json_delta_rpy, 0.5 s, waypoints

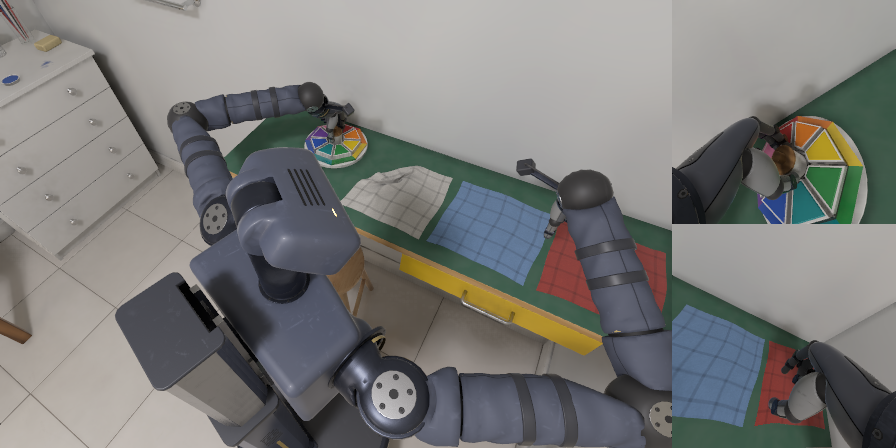R 576 -221 997, 0 0 -100, 100 0 0, 25, tips 15 19 125, 15 75 126, 7 44 74, -10 40 66, -21 39 60. L 535 437 882, 0 0 -100, -92 -40 0, 34, tips 16 -21 124, 24 -69 125, 6 -69 125, -10 -43 56, -22 -41 51. Base. Camera -58 -277 1643, 37 47 -80, 74 -67 -5

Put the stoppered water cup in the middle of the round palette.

{"right": {"position": {"x": -0.1, "y": -0.1, "z": 0.0}, "grip": 0.27, "thumb": {"thumb_x": -0.1, "thumb_y": 0.1, "thumb_z": 0.0}, "index": {"index_x": 0.0, "index_y": -0.1, "index_z": 0.0}, "middle": {"middle_x": 0.0, "middle_y": 0.0, "middle_z": -0.6}, "ring": {"ring_x": -0.1, "ring_y": 0.2, "ring_z": -0.4}, "little": {"little_x": 0.2, "little_y": 0.0, "little_z": 0.1}}, "left": {"position": {"x": -0.2, "y": 0.2, "z": -2.0}, "grip": 0.20, "thumb": {"thumb_x": -0.2, "thumb_y": -9.9, "thumb_z": -1.4}, "index": {"index_x": -0.9, "index_y": 6.3, "index_z": -2.1}, "middle": {"middle_x": 0.0, "middle_y": 4.7, "middle_z": -1.5}, "ring": {"ring_x": -0.1, "ring_y": -0.3, "ring_z": -0.3}, "little": {"little_x": 0.7, "little_y": 0.9, "little_z": 0.9}}, "base": {"forward": -0.1, "left": 0.0, "turn_left": 0.0}}
